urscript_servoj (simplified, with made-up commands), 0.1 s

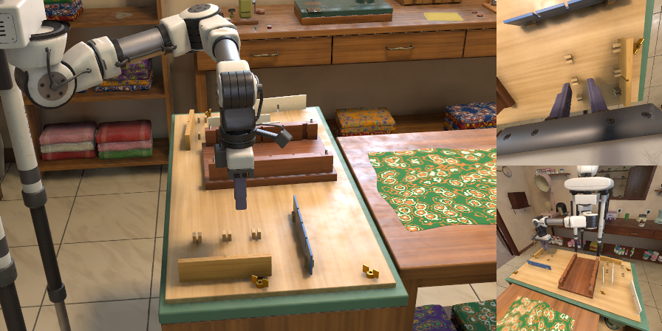R joints -27 99 90 114 82 87 -88, 625 -226 118, 0 1 -100, 1 -100 -1, 28. Torso joints 602. Base. Camera 572 -1279 743, 6 88 -46, 100 -8 -2
servoj([-0.4711, 1.7308, 1.5674, 1.9983, 1.4232, 1.5142, -1.5295])
rq_move(191)
set_torso([0.602])
set_base([0.000, 0.000, 0.0000])

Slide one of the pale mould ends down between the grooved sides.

servoj([-0.2861, 1.7247, 1.5859, 1.9020, 1.4310, 1.5071, -1.6163])
